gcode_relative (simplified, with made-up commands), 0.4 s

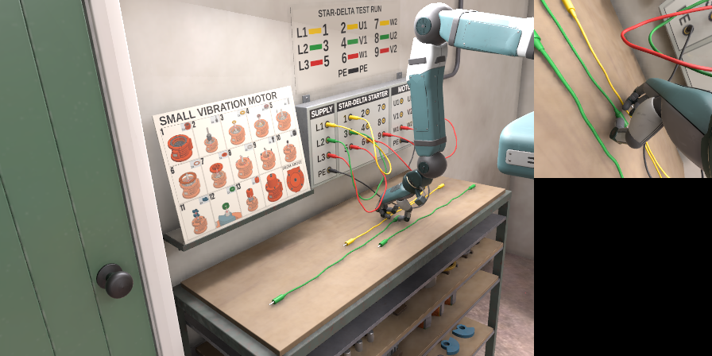R 503 -44 875, 6 -25 -97, 97 23 0, 10, tips 18 29 107, 18 65 107, 6 43 74. Camera -183 1025 1472, 72 -61 -33, -66 -74 -9

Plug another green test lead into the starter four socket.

G91 G1 X-1.0 Y-0.8 Z-4.2 A0.0 B-0.2 C-0.1 S8.0
M100 (thumb) -0.1 2.5 0.0
M100 (index) -0.1 -1.7 0.3
